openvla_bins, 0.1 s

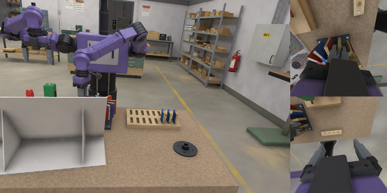R -543 -182 950, -10 93 35, -98 -3 -21, 94. L -331 9 990, -10 93 35, 25 -32 91, 17. Base. Camera 515, 10 -93 -36

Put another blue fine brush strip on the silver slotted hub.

128 128 128 128 128 128 255 128 128 128 128 128 128 71 128 128 128
